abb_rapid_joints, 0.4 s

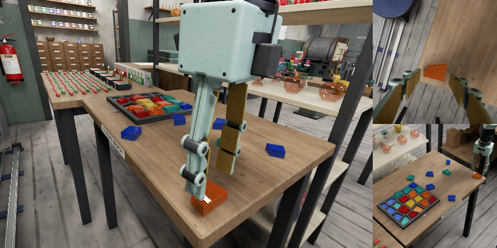R joints 39 45 111 2 25 38, 596 -450 873, 0 2 -100, 98 20 1, 77. Torso joints 165. Camera 384 -637 1073, 58 72 -38, 80 -60 6
MoveAbsJ [38.9,44.9,110.7,1.9,24.9,37.9], vmax, fine, tool0;
g_MoveTo 76.7;
Set_torso [165.0];

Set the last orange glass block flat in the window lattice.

MoveAbsJ [38.7,45.1,110.8,-0.2,23.9,40.1], vmax, fine, tool0;
